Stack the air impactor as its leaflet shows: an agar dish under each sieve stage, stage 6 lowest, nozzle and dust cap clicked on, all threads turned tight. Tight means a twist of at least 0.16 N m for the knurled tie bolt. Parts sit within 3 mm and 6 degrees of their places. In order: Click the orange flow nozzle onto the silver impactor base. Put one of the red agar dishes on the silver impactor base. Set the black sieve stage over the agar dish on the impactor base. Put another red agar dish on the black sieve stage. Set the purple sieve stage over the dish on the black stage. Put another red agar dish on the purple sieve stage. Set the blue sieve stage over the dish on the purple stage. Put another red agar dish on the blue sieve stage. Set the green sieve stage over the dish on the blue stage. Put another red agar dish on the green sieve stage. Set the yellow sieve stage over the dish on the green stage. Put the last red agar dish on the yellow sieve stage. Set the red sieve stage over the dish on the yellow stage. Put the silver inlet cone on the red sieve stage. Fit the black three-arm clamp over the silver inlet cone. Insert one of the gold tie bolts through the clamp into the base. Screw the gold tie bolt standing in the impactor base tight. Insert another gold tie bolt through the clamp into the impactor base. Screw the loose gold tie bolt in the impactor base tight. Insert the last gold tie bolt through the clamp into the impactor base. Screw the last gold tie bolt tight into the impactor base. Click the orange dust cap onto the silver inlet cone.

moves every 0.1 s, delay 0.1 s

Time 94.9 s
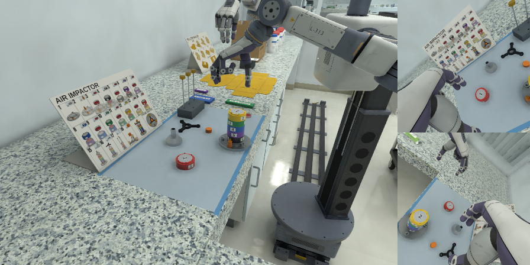C530 R529539510500600501452501412063t515508624i524586625m506586625r490540566l478539559e575517600 L524559435500600500591500459082t515502624i524406626m506405625r490460566l479461560e610537380

R503507503500499500500
R506515505500497500500
R508524509500496500500
R510531513500495500500
R514539516500494500500
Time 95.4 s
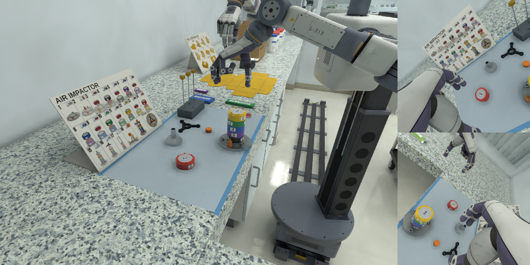C530 R531547513500600501456501410063t515508624i524586625m506586625r490540566l478539559e575521604 L524559435500600500591500459082t515502624i524406626m506405625r490460566l479461560e610537380

R516544518500494500500e508522526
R516546518500494500500
R517546518500495499500
R517547519500495499500
R516547519500494500500
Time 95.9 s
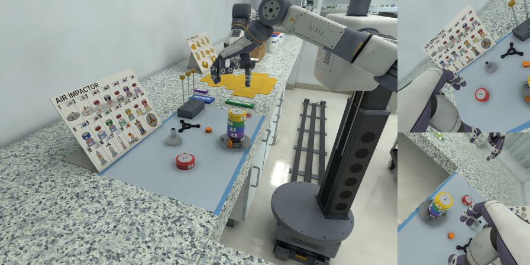C530 R540570522500600501466501406063t515508624i524586625m506586625r490540566l478539559e580534617 L524559435500600500591500459082t515502624i524406626m506405625r490460566l479461560e610537380

R516547519500494500500
R517547518499494500500e515524519
R517547518500494500500e516520519
R517547518500494500500
R516547517500494500500
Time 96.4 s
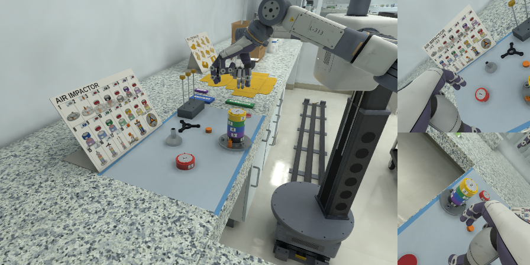C530 R549595531500600500476500403063t515508624i524586625m506586625r490540566l478539559e588547628 L524559435500600500591500459082t515502624i524406626m506405625r490460566l479461560e610537380

R516547517500495500500
R516547518500495500500
R515546517500494500500e516517511
R513540514500494500500
R511535512500494500500
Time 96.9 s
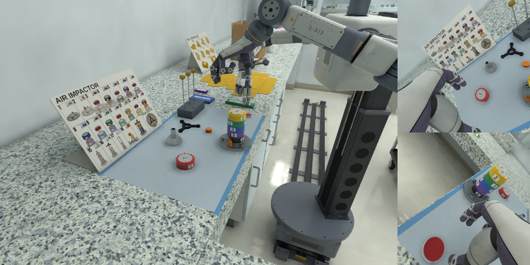C530 R558620540500600500486500401063t515508624i524586625m506586625r490540566l478539559e596558635 L524559435500600500591500459082t515502624i524406626m506405625r490460566l479461560e610537380

R508528509500495500500
R505520506500497500500
R502510503
hold
hold
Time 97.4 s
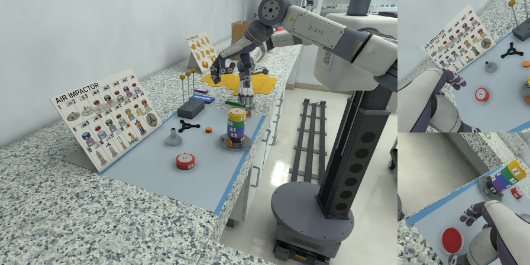C530 R561631544500600500493500400063t515508624i524586625m506586625r490540566l478539559e600564636 L524559435500600500591500459082t515502624i524406626m506405625r490460566l479461560e610537380

hold
R500507499
R500514499
R500516499
R500513500
R500509500
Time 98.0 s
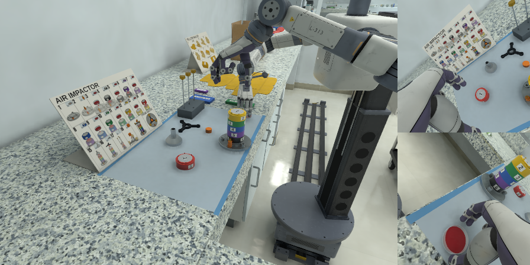C530 R561636543500600500492500400063t515508624i524586625m506586625r490540566l478539559e600566635 L524559435500600500591500459082t515502624i524406626m506405625r490460566l479461560e610537380

R500507500
hold
hold
hold
Rt500506500i500494500m500490500
hold
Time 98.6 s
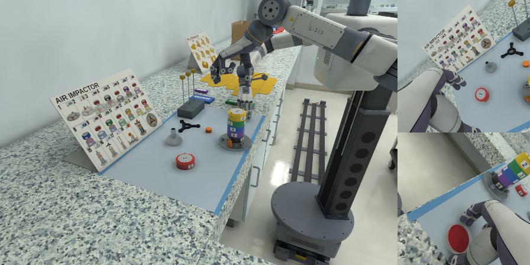C530 R561638543500600500492500400063t515508624i524586625m506586625r490540566l478539559e600567635 L524559435500600500591500459082t515502624i524406626m506405625r490460566l479461560e610537380

Ri500495500m500495500
Rt500504500i500495500
Rt500500501i500499500m500499500
Rt500506500i499497500m500495499r500500499
Rt501513498i499495499m500492498r500500497l501500497
Rt501518497i499492499m500491498
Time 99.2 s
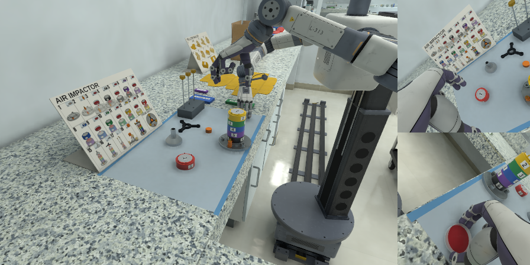C530 R561638543500600500492500400051t515513625i524579625m506578625r490540566l478539559e600567635 L524559435500600500591500459082t515502624i524406626m506405625r490460566l479461560e610537380

R500496500r500500497 L498503500
R500488499t501517497i499491499m500489497r500500497l501501498 L495509500500502500500
R499478496l501501498e496488501 L491516501500503500500
R497471490m500489498r500500497l500500498 L487523501500504500500
R493466481r500500497l500500498 L482529501500505500500
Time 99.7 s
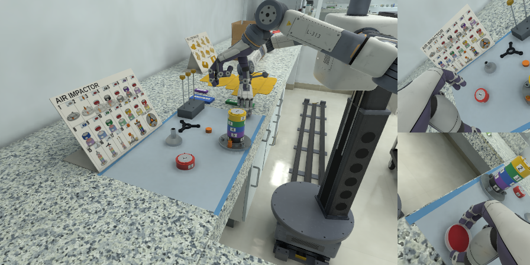C530 R561633543500600500492500400048t515514624i523577625m506577625r490540561l479540555e600565635 L522563436500600500590500457082t515502624i524406626m506405625r490460566l479461560e609538381

R490465472500500499500 L479535501500506500500
R488465465t500518497i500492499r500501497l500501498 L477539502500505500500
R487468462 L476540502500505500500
R486470460e471486469 L476540502500505501500
R486472459r499501499l500501499 L476541502500505501500
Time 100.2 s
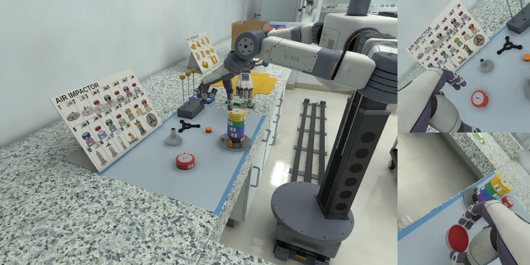C530 R555615528500600500492500400048t515514624i524577625m507576625r490541557l479541552e588559626 L511581437501600500586499449082t515502624i524406626m506405625r490460566l479461560e602542384

R486473457 L476541502500505500500e481512512
R486475457 L476540502500505500500e479511514
R485475456r500502499 L476541502500505501500e479512515
R485479456 L477541502500505501500e481517516
R485479454 L478540502500505501500e478520519
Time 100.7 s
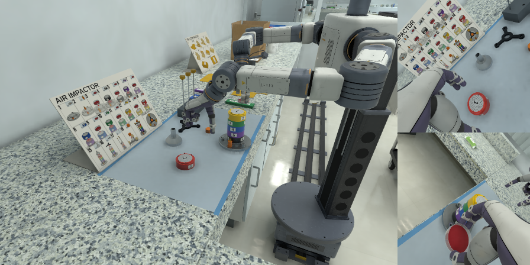C530 R547602506501600500493500400048t515514624i524577625m507577625r490542556l478542551e574552606 L498603438500600500580499441082t515502624i524406626m506405625r490460566l479461560e591549391

R485481454 L478540502500505500500e478520522
R485484458 L480536502500505500500
R487488462 L483531502500506501500
R490494471 L488525501500505501500
R493500479 L492519501500503501500
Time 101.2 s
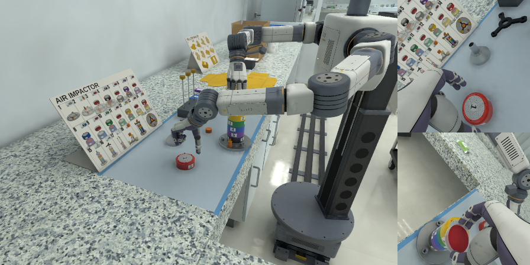C530 R539593483501600500493500400048t515514624i524577625m507577625r490543556l478542551e567548583 L487622440501600500574500433082t515502624i524406626m506405625r490460566l479461560e581559403

R496503488 L496512501500502500500
R498503495 L498505500
hold
R500500500
hold
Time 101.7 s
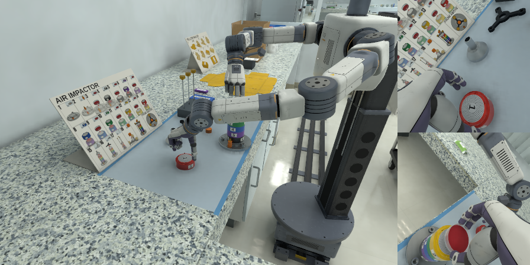C530 R536593477500600500492500400048t515514624i524577625m507577625r490543556l478542551e566549577 L484628440500600500572500430082t515502624i524406626m506405625r490460566l479461560e578563407

R501503500 L500504500
R502509501 L500512499
R502513502 L500517499
R501512502e500502502 L500516500
R501509501e500501501 L500512501
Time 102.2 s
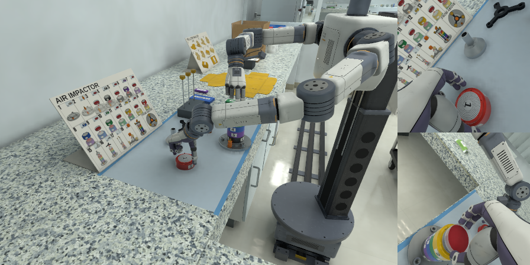C530 R537597477500600500492500400048t515514624i524577625m507577625r490543556l478542551e566550577 L485633439500600500572500430082t515502624i524406626m506405625r490460566l479461560e578565408

R501506500 L500509500
R501504500 L500505500
R500503500 L500502500
R499502500
hold
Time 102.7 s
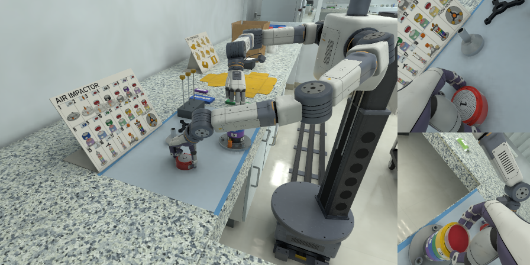C530 R537599477500600500492500400048t515514624i524577625m507577625r490543556l478542551e566551578 L485636440500600500572500430082t515502624i524406626m506405625r490460566l479461560e577567410

hold
hold
Rt501509499i499496500m500495499 Lt500490500i500509500m500510500
Rt499500500i500499500m500499500 Lt500496501i500501500m500502500
Rt500498500i500502500m500502500 Lt500497500i500501500m500503500
Rt500496500i500504500m500504500 Lt500502500i500502500m500505500
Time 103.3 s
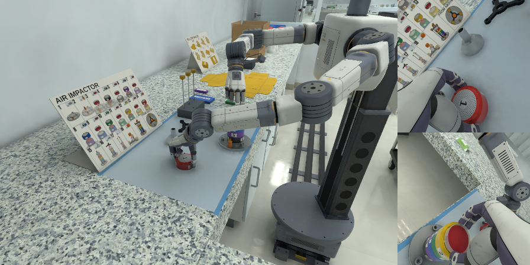C530 R537600477500600500492500400050t515512624i524577625m507577626r490543556l478542551e566551577 L485636439500600500572500430072t515497625i524409626m506409626r490460566l479461560e577567410

Rt500494500i500508500m500510500r500499502l500499501 Lt500504499i500502499m500505499
Rm500508500r500497503l500499504 Li500502500m500504500
Rt500498500m500504500r500499505l500499503 Li500504500m500499500
Rr500499503l501499505 Lt501494501i500502500m500503500
Rt500501500l500500503 Lt501486501i500505500m500506499r500500497l501500498
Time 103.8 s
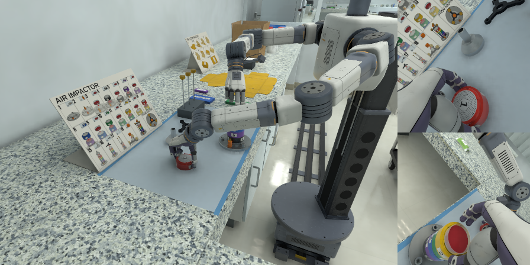C530 R537600477500600500492500400064t515507624i524585625m507586626r490541560l478540554e566551577 L485636440500600500572500430073t515501624i523413626m506413625r490460566l479461560e577567410

Ri499500500r500499505l500500503 Lt501480500i500507500m500509499l501500497
Rl500500502 Lr500500497
Rr500500504 Li499508500m500510499r500500497l501500497
R500496500 L500496500r500500497
R500489501r500500501l501499501 L501488501r500500497l500500498
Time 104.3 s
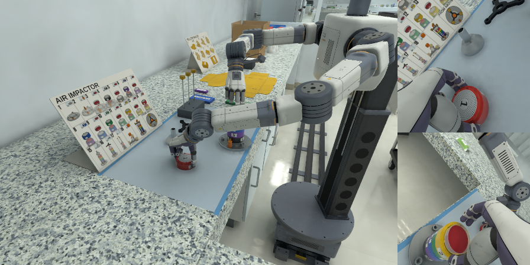C530 R537600477500600500492500400063t515508624i523585625m507586626r490540565l478540558e566551577 L485636440500600500572500430066t515495625i524414626m506415625r490460561l479461556e577567410

R498483505500502500500 L503478503500503500500r500500497l500500498
R495481512500506500500 L508470505500507500500e504485489
R490485521500508500500 L514465511500510500500t500483499r500499498l500499498e508480485
R484492530500509500500 L520462516500511500500
R482501535500510500500 L525463520500512500500
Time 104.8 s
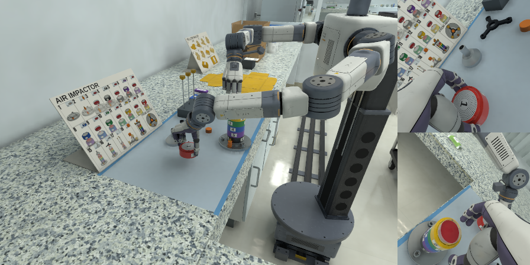C530 R534592484500600500484500401063t515508624i523585625m507586626r490540566l479539559e566547582 L489623443500600500564500423066t515496625i523415626m506415625r490459558l479460553e579561405

R480506537500510500500 L528465522500513500500r499499499l500499499
R481510536500510500500e507501529 L530467523500513500500
R480512536500510500500e507502526 L532468524500513499500
R481514536500509500500e508504525 L533470525500513499500r500499499l500499499
R481516536500510500500 L533472526501513499500
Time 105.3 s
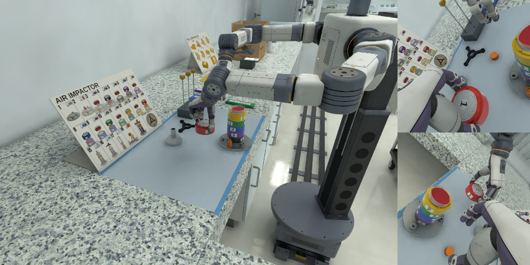C530 R524596503500600500466500406063t515508624i523585625m507586626r490540566l479539559e570548597 L505605454499600499544500410066t515496624i523415626m506415625r490458557l478459552e586554396

R481517536500510500500 L534474527501513499500
R482518535500510500500 L535475527500513499500
R483519533500510500500 L536477528500513500500
R484519531501510500500 L536480528501513500500e503493497
R485519527501510500500 L535486527501513499500e502494498
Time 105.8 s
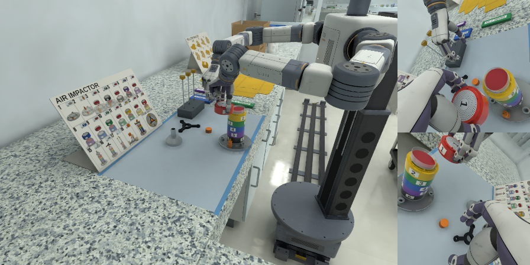C530 R515605522500600499450500414063t515508624i523585625m507586626r490540566l479539559e575552608 L524592468499600499522500402066t515496624i523415626m506415625r490458556l478458551e589549393

R488518523500510500500 L531493523500513499500e497497502
R491516516500508501500 L523502518500511499500e497500502
R494514511500507500500 L514509511500509499500e497505503
R496508505500504500500 L506509505501506500500e498504502
hold
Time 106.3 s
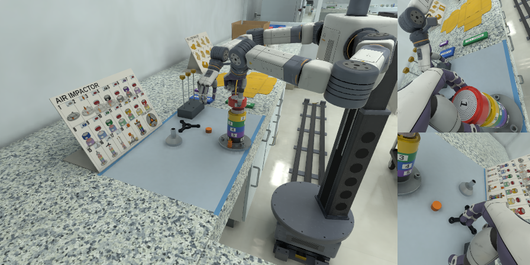C530 R510614531500600499437500422063t515508624i523585625m507586626r490540566l479539559e577555612 L536592477500600499502499400066t515496624i523415626m506415625r490458556l478458551e589549393

L501501500
R500498500
hold
hold
L500507500
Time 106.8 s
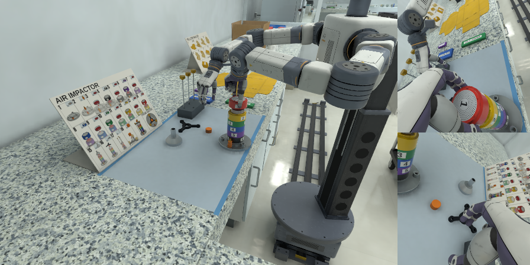C530 R510614532500600500437500422063t515508624i523585625m507586626r490540566l479539559e578556613 L537592477500600500501500400066t515496624i523415626m506415625r490458556l478458551e589549393

L500514499
L500515499
L500511500
L500508500
L500506500
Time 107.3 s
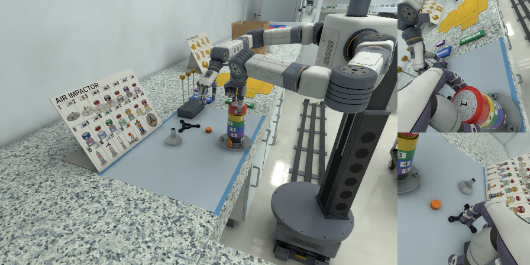C530 R510614532500600500437500422063t515508624i523585625m507586626r490540566l479539559e578556613 L537598477500600500501500400066t515496624i523415626m506415625r490458556l478458551e589551393

L500504500
hold
L500501500
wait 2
Lt500492500i500504500m500505499
Lt500499500i500500501m500501500
Lt500502500i500498500m500498500
Lt500504500i500496500m500496500
Lt500506500i500492499m500490500r500501502l500501501
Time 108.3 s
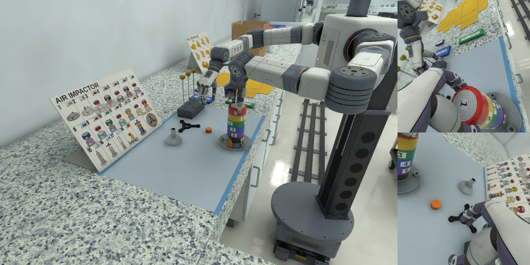C530 R510614532500600500437500422063t515508624i523585625m507586626r490540566l479539559e578556613 L537600477500600500501500400070t515498624i524413626m506413625r490458556l478458551e589552393

Lt500504500r500503503l501503503
Lt500501500m500495500r500501506l501502505
Lt500499500r500501504
L500495500r500500503l500500502
L500487500r500500502l500500502
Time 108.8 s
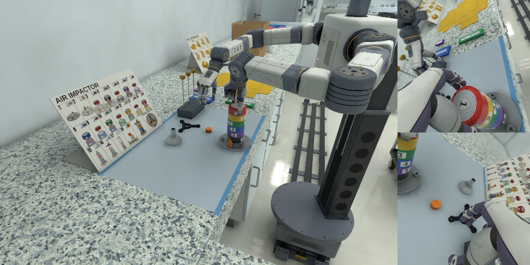C530 R510614532500600500437500422063t515508624i523585625m507586626r490540566l479539559e578556613 L537600477500600500501500400082t515502624i524405625m506405625r490460562l479461556e589552393

L494482500500498500500r500500502
L482482501499496499500r500500502
L468489501500491500500r500500502l501500502
L456501501500486500500r500500502e483498515
L451511501500483500500r500500502l500500502e481500518
